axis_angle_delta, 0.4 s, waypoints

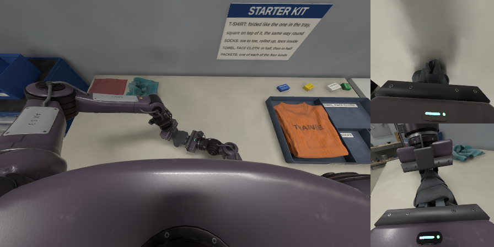R 368 39 46, 37 89 -28, 91 -40 -7, 12. L 378 68 22, -8 -19 -98, 92 -38 0, 15. Base. Head 0 63. Camera 118 0 714, 45 0 -89, 0 -100 0

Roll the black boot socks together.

right position: -0.5 -1.0 0.4; rotation: 0.84 -0.54 0.10 0.1
left position: 0.0 -0.1 0.0; gripper: 0.5
base: 0.0 0.0 0.0
head: 0.1 0.0
